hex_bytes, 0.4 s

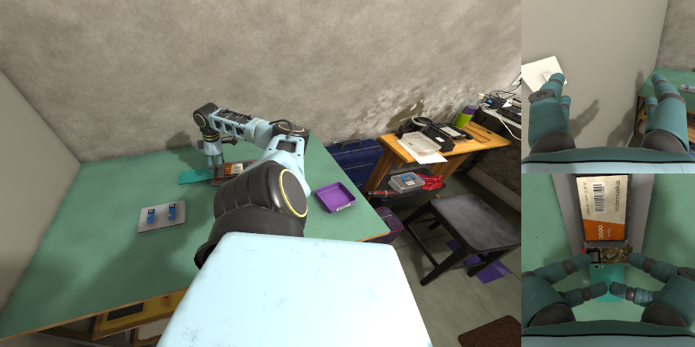R -174 553 599, -1 100 3, 13 3 -99, 40, tips 19 -27 111, 19 30 114, -19 8 102, -19 -8 102. L -358 175 -421, -79 7 61, 61 12 78, 112, tips 19 66 131, 19 -66 131, -19 -66 131, -19 66 131. Base. Head -85 45. Camera 614, 0 71 71, 100 0 0

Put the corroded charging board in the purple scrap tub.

C479896D0A9B7CEA92C518007BD83680085884C80083C81D8007BE8208038047F3800800800000800800800800800800800800800800800800800800800800800
